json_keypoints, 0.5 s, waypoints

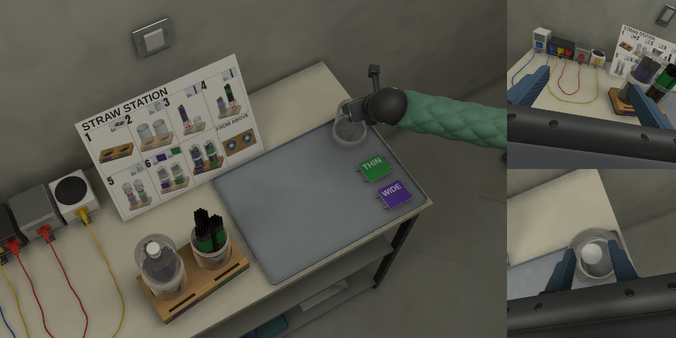R 940 -481 137, 58 -16 -80, -26 -97 1, 46. L 656 418 245, 97 -19 -12, -18 -98 8, 110. Base. Camera 379 234 1407, 39 -27 -88, -59 -81 -2
{"right": {"points": [870.6, -461.2, 232.6, 948.7, -449.0, 136.6, 931.6, -512.3, 137.0]}, "left": {"points": [539.3, 441.7, 259.4, 644.1, 354.8, 250.0, 668.1, 482.1, 239.2]}, "base": [0.0, 0.0, 0.000]}

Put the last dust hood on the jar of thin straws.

{"right": {"points": [870.8, -461.3, 234.1, 944.9, -464.1, 138.2, 935.8, -497.4, 138.3]}, "left": {"points": [539.4, 441.8, 259.2, 644.2, 354.8, 249.9, 668.3, 482.2, 239.1]}, "base": [-0.1, 0.2, 0.000]}
